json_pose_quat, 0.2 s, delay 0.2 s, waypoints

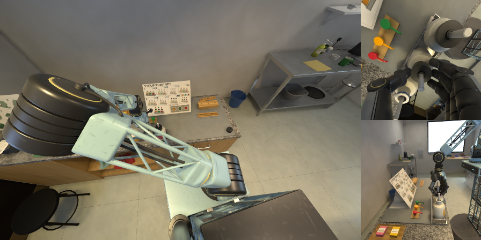R 537 322 171, 0 0 -100, -93 -38 0, 46, tips 0 -35 176, 30 28 177, 0 35 178, -30 29 177. Base. Camera 11 184 940, 56 -15 -81, -26 -97 0
{"arm": {"position": [0.537, 0.322, 0.171], "rotation": [0.000, 0.830, -0.558, -0.001], "gripper": 0.046, "thumb": [0.000, -0.035, 0.176], "index": [0.030, 0.028, 0.177], "middle": [0.000, 0.035, 0.178], "ring": [-0.030, 0.029, 0.177]}, "base": [0.000, 0.000, 0.000]}

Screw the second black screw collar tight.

{"arm": {"position": [0.536, 0.322, 0.171], "rotation": [0.001, 0.846, -0.533, 0.000], "thumb": [0.000, -0.036, 0.176], "index": [0.030, 0.027, 0.177], "ring": [-0.030, 0.028, 0.177]}, "base": [0.000, 0.000, 0.001]}
